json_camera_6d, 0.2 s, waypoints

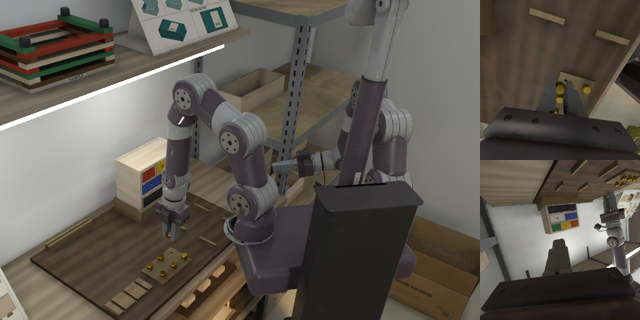R 122 25 1603, -98 13 13, -5 50 -87, 0. L -213 228 1454, -15 82 55, 87 38 -33, 19. Base. Camera 1042, 8 -86 -51
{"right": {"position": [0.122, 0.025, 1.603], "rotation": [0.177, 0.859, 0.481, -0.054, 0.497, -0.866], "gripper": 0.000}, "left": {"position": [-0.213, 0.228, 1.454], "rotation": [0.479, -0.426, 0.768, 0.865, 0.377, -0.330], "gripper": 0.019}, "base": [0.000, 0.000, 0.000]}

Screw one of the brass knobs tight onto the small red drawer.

{"right": {"position": [0.122, 0.025, 1.603], "rotation": [0.177, 0.858, 0.483, -0.041, 0.496, -0.867], "gripper": 0.000}, "left": {"position": [-0.222, 0.187, 1.478], "rotation": [0.400, -0.557, 0.728, 0.856, 0.511, -0.079], "gripper": 0.000}, "base": [0.000, 0.000, 0.001]}
